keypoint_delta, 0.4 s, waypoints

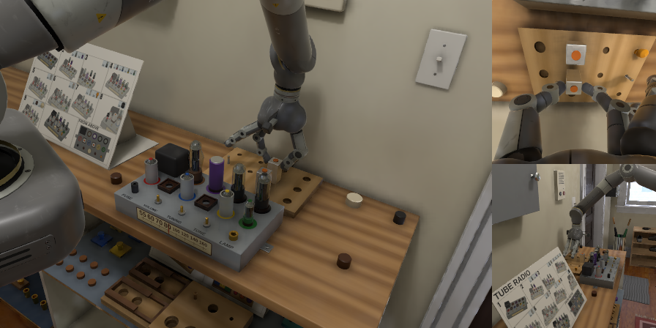R 115 526 891, -2 100 8, -86 -6 51, 28, tips 0 -27 175, 30 124 157, 0 24 178, -30 122 160. Base. Camera 610, 4 52 85, 100 -7 0

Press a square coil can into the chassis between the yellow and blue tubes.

R500500500484499509516501490t500516494i500496504m500473488r500498502
